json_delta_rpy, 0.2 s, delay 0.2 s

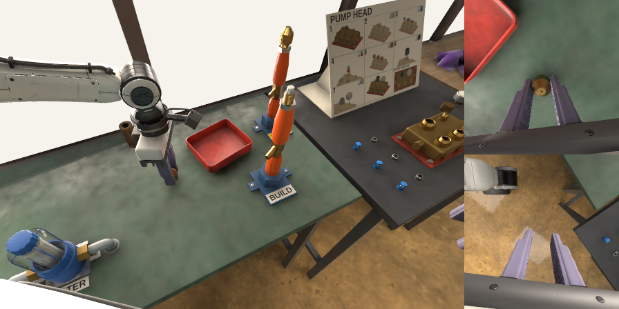R 320 -257 219, 0 0 -100, 99 -14 0, 30. L 438 235 26, 0 0 -100, -98 -22 0, 29. Base. Head 12 50. Camera 146 16 502, 63 13 -77, 21 -98 0

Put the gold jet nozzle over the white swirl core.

{"left": {"position": {"x": 4.7, "y": -20.7, "z": 39.3}, "rotation": {"roll": 0.4, "pitch": -0.1, "yaw": 7.6}, "grip": 0.00}}
